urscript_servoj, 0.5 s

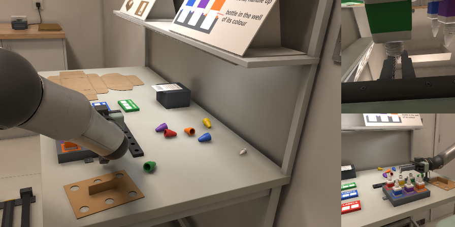R joints 62 65 60 128 48 48 34, 418 147 116, 0 100 -1, -100 0 0, 10. Torso joints 468. Base. Camera 292 -695 465, 37 84 -39, 92 -38 5
servoj([1.0802, 1.1354, 1.0398, 2.2291, 0.8330, 0.8400, 0.5963])
rq_move(231)
set_torso([0.468])
set_base([0.000, 0.000, 0.0000])

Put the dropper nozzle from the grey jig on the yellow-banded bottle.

servoj([1.0688, 1.1602, 1.0160, 2.2211, 0.8209, 0.8345, 0.5777])
rq_move(243)
